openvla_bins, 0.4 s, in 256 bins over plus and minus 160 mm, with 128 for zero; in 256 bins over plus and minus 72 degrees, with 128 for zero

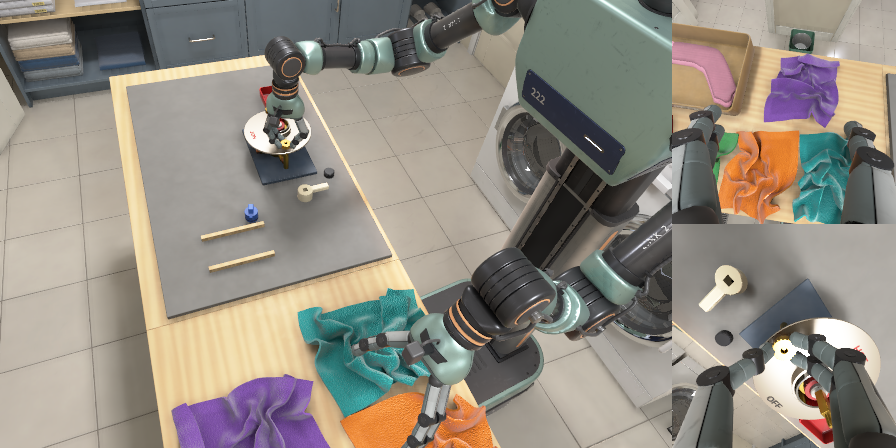R -126 -207 1204, -7 62 78, -97 -23 9, 15, tips 0 -18 145, 12 14 146, -12 14 146. L 69 234 659, -57 69 44, -45 -72 54, 126, tips 0 75 145, 12 -74 147, -12 -74 147. Base. Camera 933, 7 -62 -78

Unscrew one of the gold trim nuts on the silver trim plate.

128 128 128 134 77 64 0 128 130 128 128 127 128 128 127 128 128 128 128 128 128 128 255 128 128 128 128 128 128 128 128 128 128 128 128
